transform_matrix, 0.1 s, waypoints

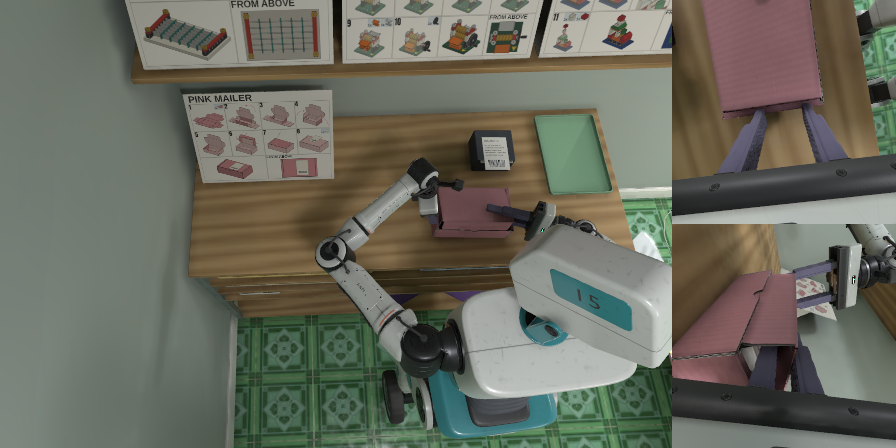R 438 -83 890, 42 90 -10, 31 -3 95, 15. L 463 80 877, -4 -28 -96, -99 15 0, 49. Base. Camera -40 438 2203, 35 -5 -93, -13 -99 0
right matrix: -0.856 0.307 0.417 0.438 0.427 -0.035 0.903 -0.083 0.292 0.951 -0.102 0.890; gripper: 0.015
left matrix: -0.145 -0.989 -0.040 0.463 -0.948 0.150 -0.280 0.080 0.283 -0.003 -0.959 0.877; gripper: 0.049
base: 0.000 0.000 0.000

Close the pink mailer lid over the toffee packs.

right matrix: -0.854 0.318 0.413 0.439 0.423 -0.038 0.905 -0.083 0.303 0.947 -0.102 0.890
left matrix: -0.144 -0.989 -0.046 0.462 -0.950 0.151 -0.274 0.079 0.278 0.004 -0.961 0.869; gripper: 0.050
